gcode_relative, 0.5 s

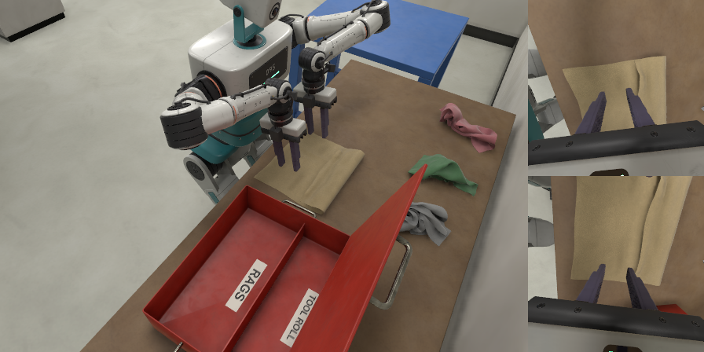R 329 -147 78, 21 1 -98, 98 2 21, 44. L 326 33 78, 21 1 -98, 98 2 21, 43. Base. Camera 704 -803 904, -38 53 -76, 81 59 1

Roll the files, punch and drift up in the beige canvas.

T1 G91 G1 X-55.3 Y-1.6 Z-18.9 A-0.2 B11.2 C0.0 S41.5
T2 G91 G1 X-55.1 Y-1.9 Z-18.9 A-0.4 B10.6 C0.0 S41.2
